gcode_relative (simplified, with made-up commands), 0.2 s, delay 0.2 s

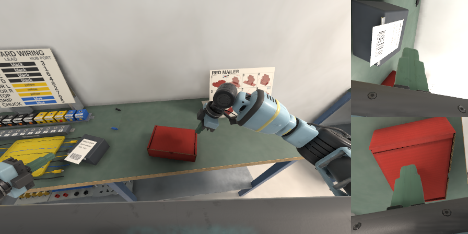R 457 -114 146, 4 31 -95, -99 12 0, 0. L 340 471 149, 89 -25 -37, 36 -10 93, 0. Base. Head -1 45. Camera 104 -2 588, 71 -2 -71, -2 -100 0

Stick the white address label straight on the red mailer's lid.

T2 G91 G1 X-4.5 Y-10.3 Z-33.0 A-1.4 B-5.3 C-0.1 S34.0
